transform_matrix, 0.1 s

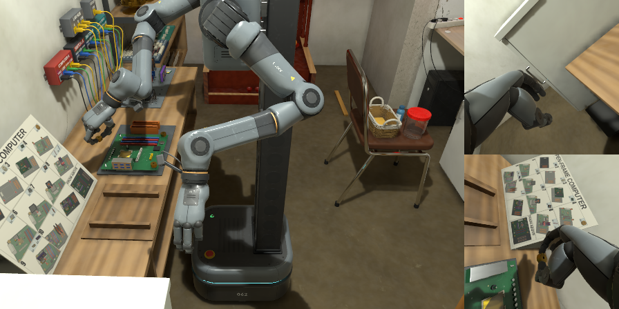R 488 179 137, 23 -14 -96, 72 69 7, 7, tips 15 29 107, 25 60 109, 6 45 64, -14 43 56. L 146 619 156, -1 0 -100, -8 -100 0, 40, tips 16 -18 124, 26 -75 124, 6 -75 124, -13 -40 67. Base. Camera 34 1249 872, 1 -80 -60, -100 0 0
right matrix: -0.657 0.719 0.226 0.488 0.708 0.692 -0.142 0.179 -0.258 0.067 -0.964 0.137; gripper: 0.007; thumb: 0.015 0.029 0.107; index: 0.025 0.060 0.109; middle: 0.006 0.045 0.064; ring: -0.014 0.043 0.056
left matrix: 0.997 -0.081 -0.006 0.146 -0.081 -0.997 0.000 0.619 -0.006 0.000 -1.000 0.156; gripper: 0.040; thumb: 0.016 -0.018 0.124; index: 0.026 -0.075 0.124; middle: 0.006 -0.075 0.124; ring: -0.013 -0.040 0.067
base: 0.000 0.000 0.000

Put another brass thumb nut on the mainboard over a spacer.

right matrix: -0.655 0.721 0.226 0.488 0.711 0.689 -0.136 0.178 -0.254 0.072 -0.964 0.094; gripper: 0.000; thumb: 0.019 0.041 0.102; index: 0.024 0.048 0.102; middle: 0.006 0.045 0.063; ring: -0.013 0.042 0.057
left matrix: 0.997 -0.081 -0.006 0.146 -0.081 -0.997 0.001 0.618 -0.006 0.000 -1.000 0.156; thumb: 0.016 -0.019 0.124; ring: -0.013 -0.040 0.066
base: 0.000 0.000 -0.001
